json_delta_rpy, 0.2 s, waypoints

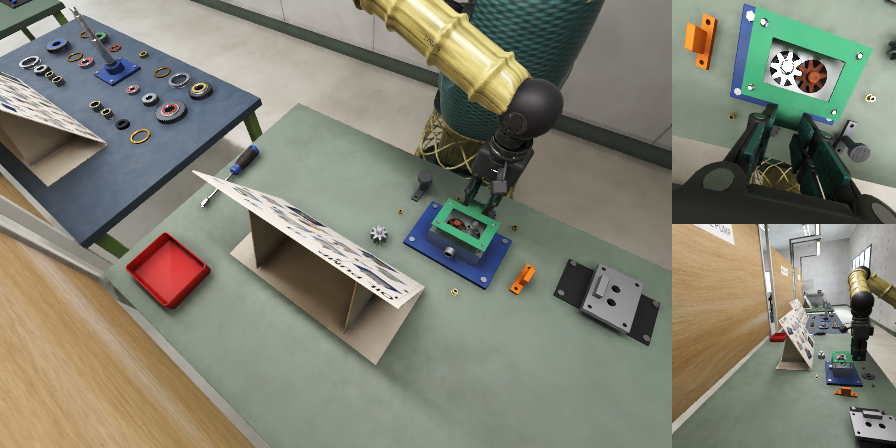R 635 45 98, 0 0 -100, -20 -98 0, 28. Base. Camera 1113 -21 674, -44 -29 -85, -43 90 -8

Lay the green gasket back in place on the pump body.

{"arm": {"position": {"x": 0.0, "y": 0.0, "z": -20.0}, "rotation": {"roll": -0.6, "pitch": 0.3, "yaw": 0.2}, "grip": 0.00}, "base": {"forward": 0.0, "left": 0.2, "turn_left": 0.0}}
